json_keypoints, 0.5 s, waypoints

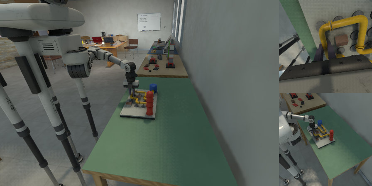R 499 194 53, 0 0 -100, 100 -7 0, 15. Base. Camera 664 -664 538, -11 87 -47, 99 10 -3
{"arm": {"points": [498.5, 194.4, 172.8, 481.4, 195.6, 52.7, 516.0, 193.2, 52.8]}, "base": [0.0, 0.0, 0.000]}

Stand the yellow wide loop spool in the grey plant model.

{"arm": {"points": [498.6, 194.3, 165.6, 475.9, 196.0, 45.5, 522.5, 192.9, 45.7]}, "base": [-0.2, 0.0, 0.000]}
